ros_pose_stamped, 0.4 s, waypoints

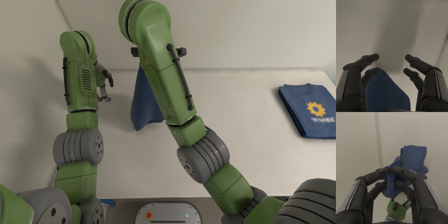R 545 45 376, 55 1 -84, -84 -1 -55, 0, tips 19 -10 144, 18 6 143, -18 9 144, -18 -12 146. L 583 276 201, 14 0 -99, 99 1 14, 57, tips 18 36 146, 18 -36 147, -18 -36 147, -18 36 147. Base. Head 0 56. Camera 105 2 742, 56 0 -83, 0 -100 0
right_pose: {position: {x: 0.5449, y: 0.0453, z: 0.3759}, orientation: {x: -0.680, y: 0.674, z: -0.202, w: 0.204}}
right_gripper: {position: 0.0001}
right_thumb: {thumb_x: 0.0189, thumb_y: -0.0098, thumb_z: 0.1443}
right_index: {index_x: 0.0184, index_y: 0.0062, index_z: 0.1428}
right_middle: {middle_x: -0.0184, middle_y: 0.0089, middle_z: 0.1439}
right_ring: {ring_x: -0.0184, ring_y: -0.0117, ring_z: 0.1455}
left_pose: {position: {x: 0.5833, y: 0.2757, z: 0.2007}, orientation: {x: 0.703, y: 0.707, z: 0.051, w: 0.049}}
left_gripper: {position: 0.0567}
left_thumb: {thumb_x: 0.0184, thumb_y: 0.0364, thumb_z: 0.1465}
left_index: {index_x: 0.0184, index_y: -0.0363, index_z: 0.1468}
left_middle: {middle_x: -0.0184, middle_y: -0.0363, middle_z: 0.1467}
left_ring: {ring_x: -0.0184, ring_y: 0.0364, ring_z: 0.1469}
base: {forward: 0.0000, left: 0.0000, turn_left: 0.000}
head: {pan: 0.001, tilt: 0.970}

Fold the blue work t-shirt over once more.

right_pose: {position: {x: 0.5391, y: 0.0361, z: 0.4499}, orientation: {x: -0.661, y: 0.654, z: -0.260, w: 0.260}}
right_gripper: {position: 0.0000}
right_thumb: {thumb_x: 0.0179, thumb_y: 0.0112, thumb_z: 0.1333}
right_index: {index_x: 0.0184, index_y: -0.0207, index_z: 0.1268}
right_middle: {middle_x: -0.0184, middle_y: -0.0202, middle_z: 0.1261}
right_ring: {ring_x: -0.0184, ring_y: 0.0214, ring_z: 0.1254}
left_gripper: {position: 0.0569}
left_thumb: {thumb_x: 0.0184, thumb_y: 0.0360, thumb_z: 0.1465}
left_index: {index_x: 0.0184, index_y: -0.0366, index_z: 0.1469}
left_middle: {middle_x: -0.0184, middle_y: -0.0366, middle_z: 0.1467}
left_ring: {ring_x: -0.0184, ring_y: 0.0367, ring_z: 0.1469}
base: {forward: -0.0001, left: -0.0002, turn_left: 0.000}
head: {pan: -0.001, tilt: 0.970}
